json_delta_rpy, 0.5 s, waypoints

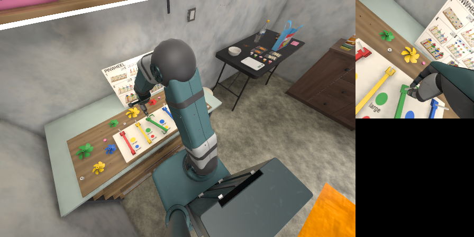R 496 94 117, -38 0 -93, 92 7 -38, 0, tips 14 38 124, 16 56 125, 7 44 67. Base. Camera 1 138 752, 48 -27 -84, -49 -87 0

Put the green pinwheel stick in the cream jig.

{"arm": {"position": {"x": 24.0, "y": -33.1, "z": -3.7}, "rotation": {"roll": -3.9, "pitch": -0.7, "yaw": 10.8}, "thumb": {"thumb_x": 1.2, "thumb_y": 4.8, "thumb_z": -1.5}, "index": {"index_x": 0.1, "index_y": -4.1, "index_z": -1.1}, "middle": {"middle_x": -0.1, "middle_y": -0.1, "middle_z": 0.0}}, "base": {"forward": 0.0, "left": 0.0, "turn_left": 0.1}}
